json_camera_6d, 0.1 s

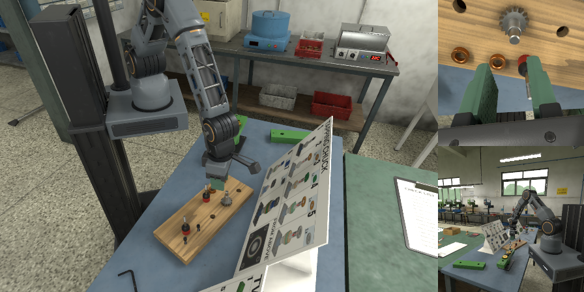R 2 101 733, -1 78 63, -26 61 -75, 32. Base. Camera 645, 1 -78 -63
{"arm": {"position": [0.002, 0.101, 0.733], "rotation": [0.964, 0.174, -0.200, -0.265, 0.607, -0.750], "gripper": 0.032}, "base": [0.000, 0.000, 0.000]}

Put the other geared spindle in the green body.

{"arm": {"position": [0.002, 0.107, 0.735], "rotation": [0.957, 0.189, -0.220, -0.290, 0.598, -0.747], "gripper": 0.032}, "base": [0.000, 0.000, 0.000]}
